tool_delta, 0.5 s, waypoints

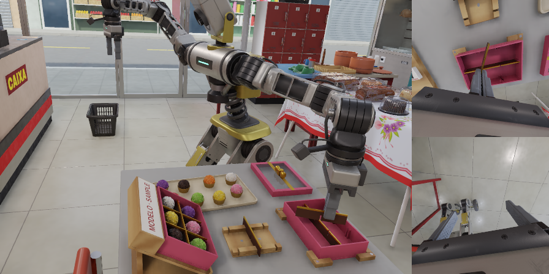R -385 213 1413, 0 100 0, -51 0 86, 110. L 276 378 555, -1 100 -1, 23 1 97, 1. Camera 455, 2 38 93, 100 -6 0

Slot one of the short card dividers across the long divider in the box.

R500500501 L477508512500500473499
